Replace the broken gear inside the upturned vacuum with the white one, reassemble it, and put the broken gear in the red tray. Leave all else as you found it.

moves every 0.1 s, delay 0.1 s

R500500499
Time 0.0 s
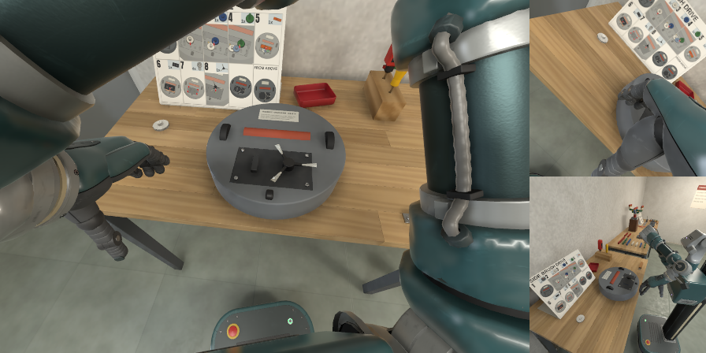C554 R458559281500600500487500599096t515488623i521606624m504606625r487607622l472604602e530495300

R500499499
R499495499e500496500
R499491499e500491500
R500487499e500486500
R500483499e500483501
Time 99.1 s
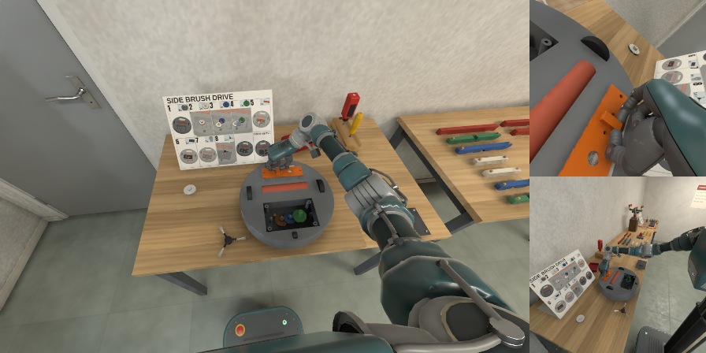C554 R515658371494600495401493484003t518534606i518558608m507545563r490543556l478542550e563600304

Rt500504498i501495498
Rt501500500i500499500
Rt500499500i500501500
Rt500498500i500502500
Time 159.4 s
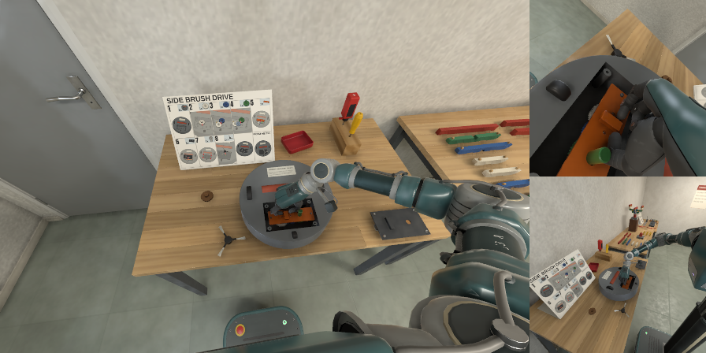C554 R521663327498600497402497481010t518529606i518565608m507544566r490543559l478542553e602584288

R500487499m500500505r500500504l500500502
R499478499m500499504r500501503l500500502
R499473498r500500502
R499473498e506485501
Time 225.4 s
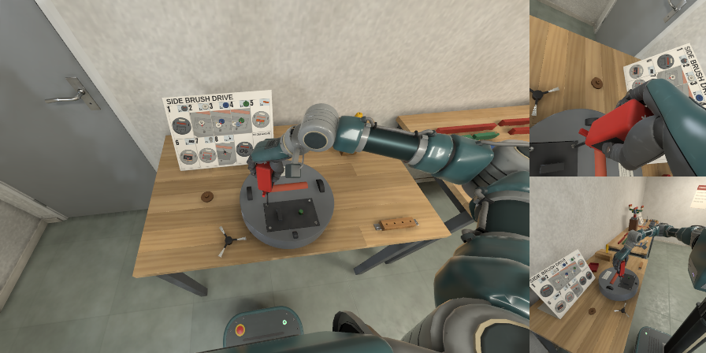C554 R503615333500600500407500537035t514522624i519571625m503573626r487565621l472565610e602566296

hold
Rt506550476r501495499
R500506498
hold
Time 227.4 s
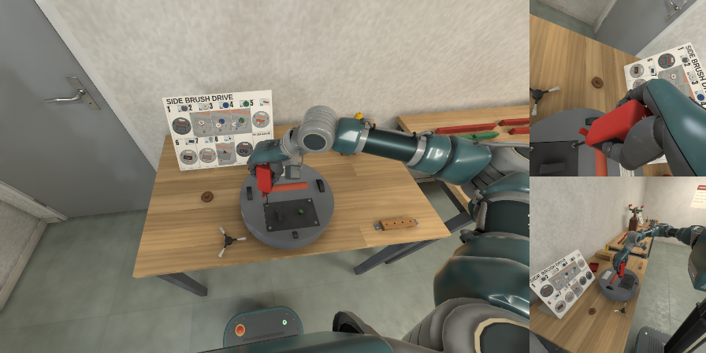C554 R503616333500600500407500537035t514522624i519571626m503573626r487565621l472565610e602566296

R500507498
hold
hold
R500507498
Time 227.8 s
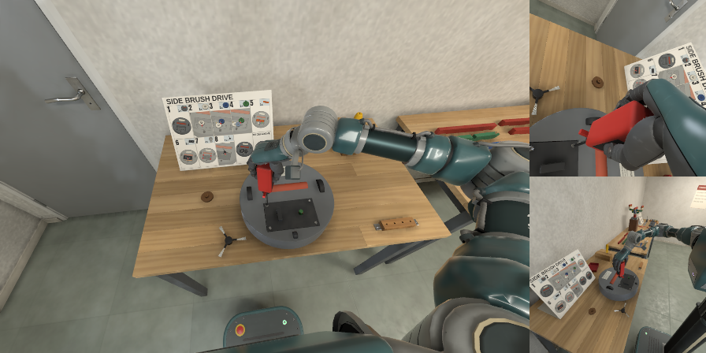C554 R503616333500600500407500537035t510521624i519570625m504573626r487566622l472565610e602566296

Rt515551476i501473490m500481493r501492498
Rt521552476i500477491
Rt526552476i499479492
Rt528553476i498480493m499480493r501492498
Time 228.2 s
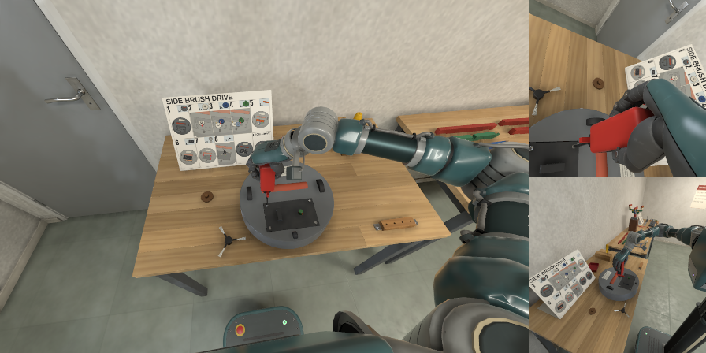C554 R503617333499600501406499535033t499520622i522565624m505573625r486566622l472565610e602566295

R500505498t529551478i499481494m499482494
R500502498500495499500t530546482i499484495m498483495r501493498
R500499498500487499500t530543484i498486495m498484495r501494498
R500499498500484499500t528540486i498486496m498485496
R499499497500483499500t525538487r501496499
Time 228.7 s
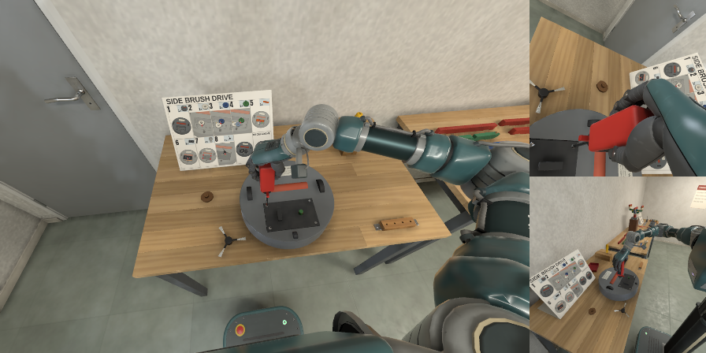C554 R503616333499600500403499525035t505519624i522567625m504573625r487564622l472565610e602566295

R499499496500483499500t522537488i498485496m499487496r501498500
R499499497500483500500t518535489r500501500
R499499498500483500500t515534489m500488496r500503501
R499499498501482500500t513532490r500504501
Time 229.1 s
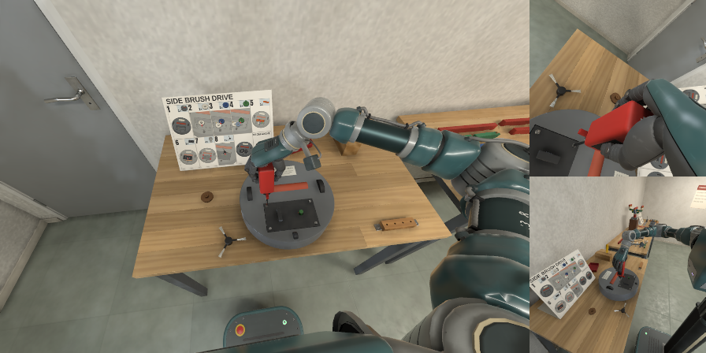C554 R504616332500600500400500496036t516520625i521571626m503572626r487560621l472565610e599567297

R499498498501482500500m500490497r500502500
R500497498500484500500t507530491
R500497498500491499500t503529491r500498499
R499497498500497499500t498528492m501493498r501497499
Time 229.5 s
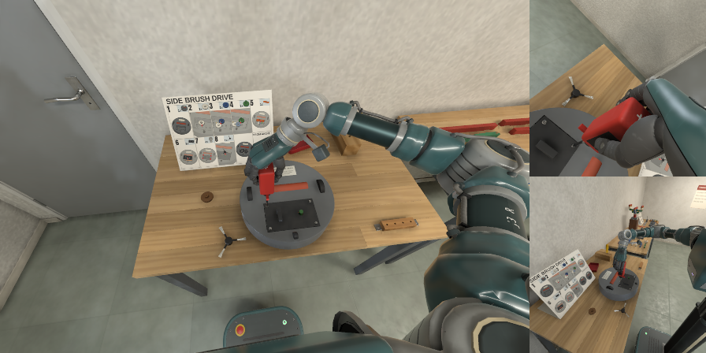C554 R504616331499600500405499469034t526522625i520572626m502570625r487563621l472565610e596569300

Rt496528492
Rt495528492
R499497499t495530491i500480494m501493497
R499494499
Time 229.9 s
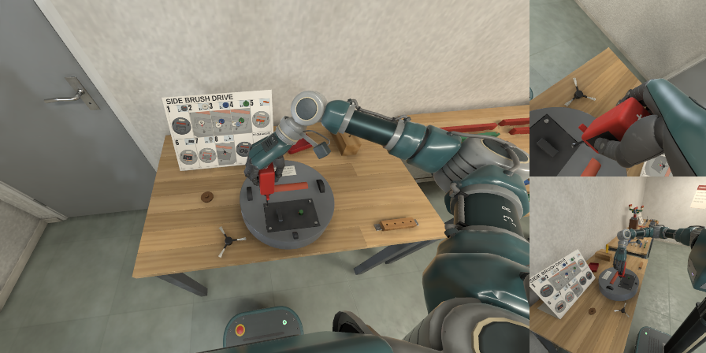C554 R504616331499600500406499467034t525521625i520572626m503570625r488562621l472565610e595568301

R498490500500500500500t495531490i501479494
R502486504e501492501
R507485508500502500500t494531490
R514487514500508500500
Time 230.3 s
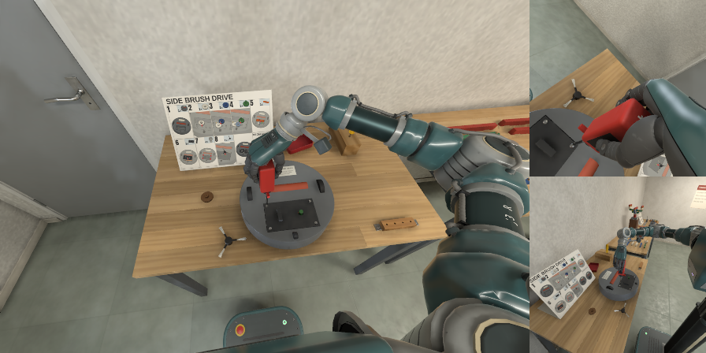C554 R504612332499600500406499467035t522521625i521572626m503570625r488563621l472565610e595567302

R518490518500513500500
R519494521500516500500t496532490i499480495m500491497
R519496521501518500500
R519498520501518500500
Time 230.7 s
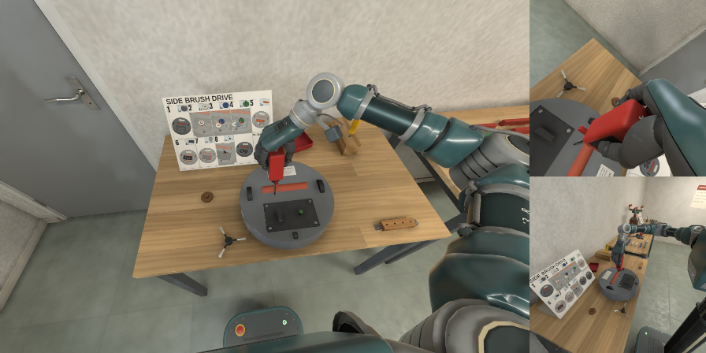C554 R511609340499600500401499483036t519521625i521572626m503571625r488564621l472565610e599564299

R518498520501518500500
R518498520501519500500t497532490i500481495
R519497520501519500500
R519497520501518500500e509495491
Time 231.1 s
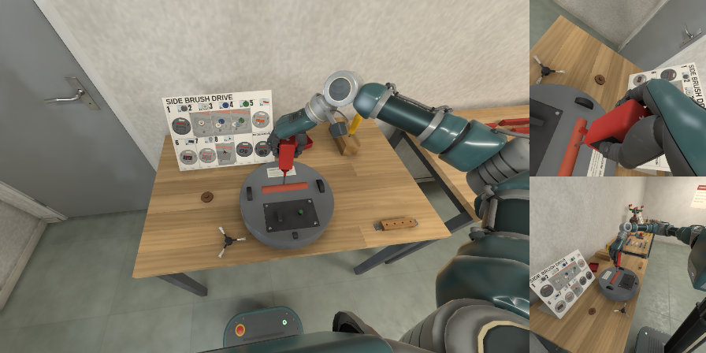C554 R520608349499600501401499510036t517520625i520571626m503571626r487565622l472565610e603563294

R519498520501518500500e507495493
R518498520500518500500e506496494
R518498520500518500500e505496495
R518497520501518500500
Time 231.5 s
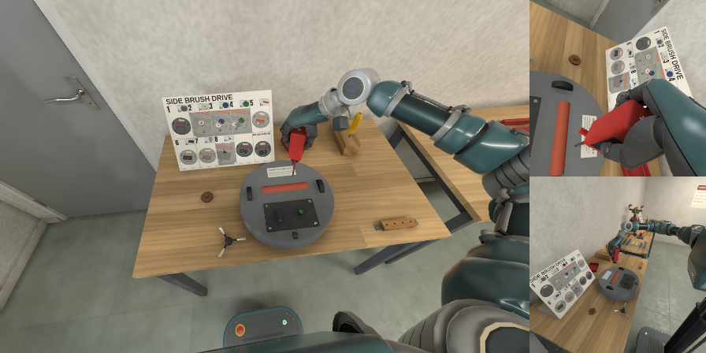C554 R528608358500600501407499537036t516520625i521571626m503572626r487565622l472565610e606561291

R519497520501519500500
R519498520501519500500
R519498520501518500500
R518497520501518500500t498532490m501490497
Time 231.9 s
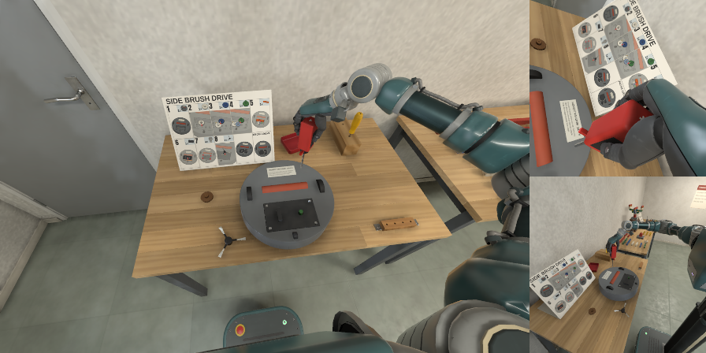C554 R537607368500600502421499561036t516520625i521571626m503572626r487565622l472565610e608560289

R518497520501518500500
R518497520501518500500
R519498520501519500500
R519497520501519500500
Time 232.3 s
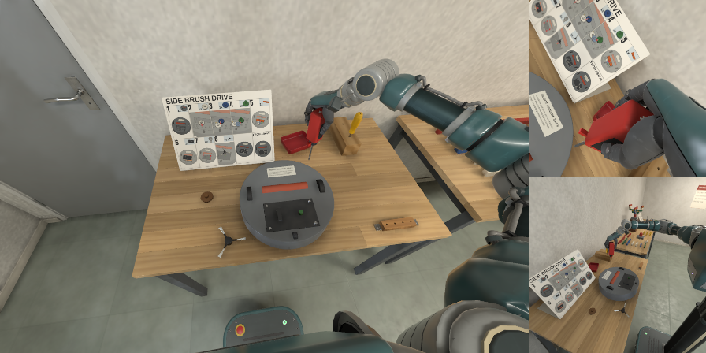C554 R545607377500600503440498580036t514520625i521571626m503572626r487565622l472565610e608560290

R518497519501518500500
R518497520500518500500
R518498520500518500500
R518497520501518500500e493498508
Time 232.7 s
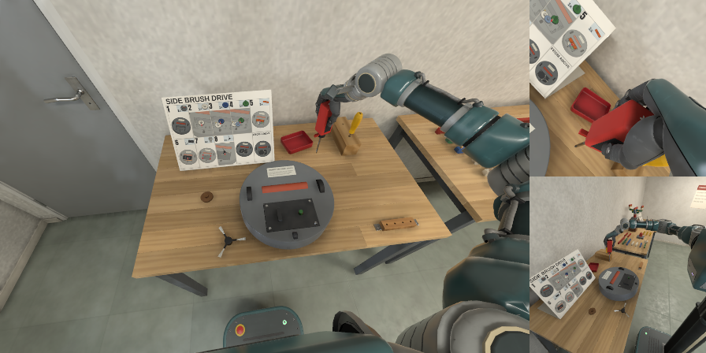C554 R554607386501600503464498593036t514520625i521571626m503572626r487565622l472565610e606559292

R517497519501518500500e493495508
R514497515501515500500e493497508
R510498510501510499500
R504498504500505499500
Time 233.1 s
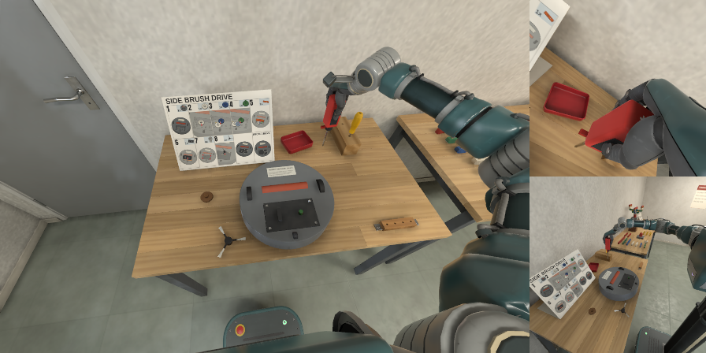C554 R562606394501600503489497599036t514520625i521571626m503572626r487565622l472565610e603558295

hold
Rt501532490r501494498
R499498498501500500500
hold
